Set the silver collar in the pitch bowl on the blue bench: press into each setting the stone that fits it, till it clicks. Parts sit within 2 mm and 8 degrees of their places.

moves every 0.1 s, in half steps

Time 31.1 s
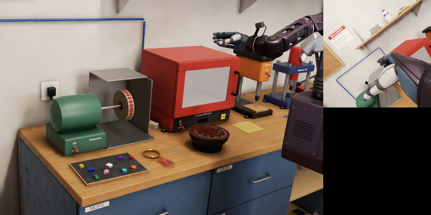C520 R555562615401515500499490600080t513490603i518589604m503590605r489590602l476588586e651542625

R499500498
Rm500499500
Ri498500500m500484499r500491501l500498501
Ri496500500m500463488r500464495l502480506
Ri496500500m501453468r502446473l505455497
Ri497500500m502465463r502457456l506449473
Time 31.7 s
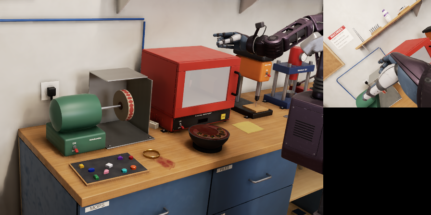C520 R555562615401515500499490600064t513490603i514589604m504545584r490542587l480553589e651542625

Rl503468461
Rm501496489l502490471
Rm500499495l500500486
Rm500500496r500501496
R497506500496498498500l500501497
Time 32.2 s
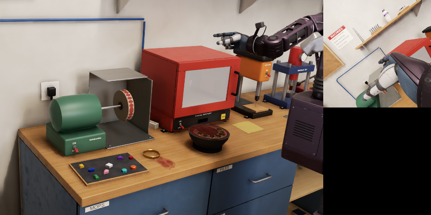C520 R555562615401515500499491600060t513489603i513589604m505536564r491534557l482532551e651542625

R498516504489496496500l500500499
R498532511474492492500
R499550516460490487500
R502568516443488483500
R508580514430488479500e515542564
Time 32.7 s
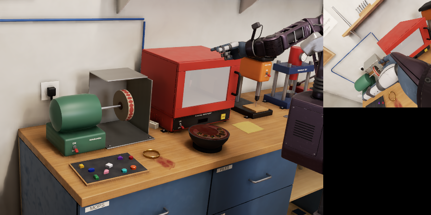C520 R555574618404522486492525596060t513489603i513589604m505536563r491534556l482532550e653547635

R513580508420490479500
R518572497417494482500
R519562489417496485500
R519552486415500486500e519554553
R520540483416502487500e520552545
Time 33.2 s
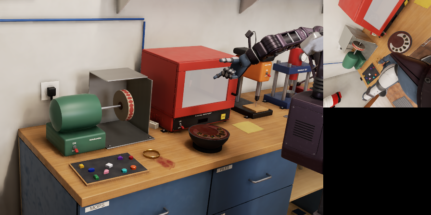C520 R560591616407517467496585553060t513489603i513589604m505536563r491534556l482532550e657561650

R520532483416506487500e521554542
R520522483416508490500e521556539
R518514487416510490500e522554536
R517506490417512489500
R515500494419516488500
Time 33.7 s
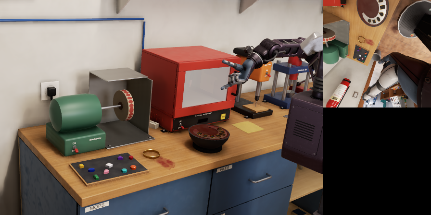C520 R565594614405500469507598480060t513489603i513589604m505536563r491534556l482532550e662574660

R513496498418518486500
R511494504419518488500
R510490510419520488500
R508488514419522485500
R505490521421522484500
